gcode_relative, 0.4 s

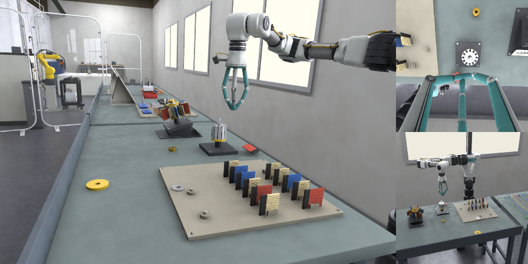R 470 -396 1018, 0 1 -100, -40 -92 -1, 0, tips 0 -4 198, 4 3 199, -4 3 199. Base. Camera 809 557 1179, -20 -95 -25, -98 20 4

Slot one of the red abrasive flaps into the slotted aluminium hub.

G91 G1 X0.0 Y0.2 Z-7.1 A-0.1 B0.1 C-0.2 S0.0
M100 (thumb) 0.0 -13.0 4.8
M100 (index) 15.6 9.6 8.1
M100 (middle) -15.1 10.2 8.6
